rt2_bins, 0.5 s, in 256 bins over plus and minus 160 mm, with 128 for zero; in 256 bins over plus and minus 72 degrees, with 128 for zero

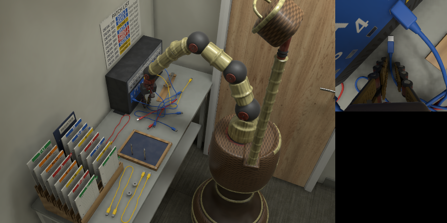R 641 -204 822, 15 -8 -99, -81 -58 -8, 16. Camera 165 1292 2308, 15 -69 -71, -98 -22 0

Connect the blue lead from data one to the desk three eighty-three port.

0 128 128 127 128 128 128 255
